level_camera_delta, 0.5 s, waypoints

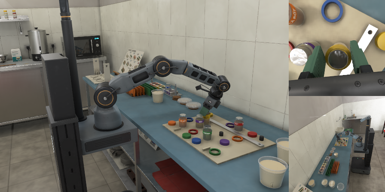R 316 511 1311, -41 89 23, 48 -1 88, 49. Base. Camera 1390, -1 30 95, 100 4 0

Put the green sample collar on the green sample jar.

R500498500500500500515
